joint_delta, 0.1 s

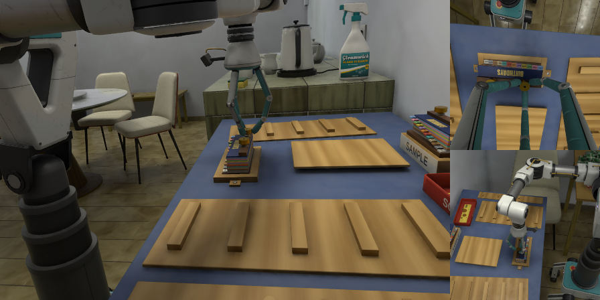R joints 98 -1 -87 83 -90 93 -166, 446 196 878, 0 0 -100, 33 94 0, 21, tips 0 -17 199, 14 8 199, -15 8 200. Torso joints 253. Camera 606 -539 1084, -27 91 -32, 96 26 -8

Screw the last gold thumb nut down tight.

R500500500500500501497486t500501500i499499500m502499499
